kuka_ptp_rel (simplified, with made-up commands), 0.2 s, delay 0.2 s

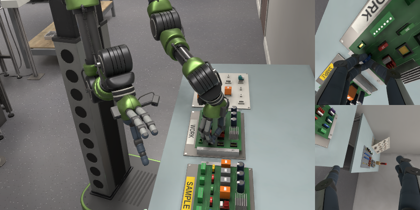R joints 44 6 129 0 -109 -1, 459 -582 257, 67 -62 -41, 30 -28 91, 126, tips 0 -75 146, 12 74 147, -12 74 147. L joints -49 46 40 -28 -89 -75, 526 -248 41, -6 -21 -98, 59 78 -21, 0, tips 0 3 144, 12 -8 146, -12 -2 145. Torso joints 693. Base. Camera 775 -1138 787, -37 75 -54, 91 40 -8

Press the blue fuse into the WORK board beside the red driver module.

R: PTP_REL {A1 0.03, A2 -0.07, A3 0.16, A4 0.02, A5 -0.05, A6 -0.01}
L: PTP_REL {A1 -0.02, A2 -0.13, A3 0.55, A4 -0.01, A5 -0.34, A6 -0.16}
L: SET_thumb({thumb_x 0.0, thumb_y 8.0, thumb_z 3.4})
L: SET_index({index_x 0.0, index_y -12.9, index_z 5.4})
L: SET_middle({middle_x 0.0, middle_y -6.2, middle_z 2.6})
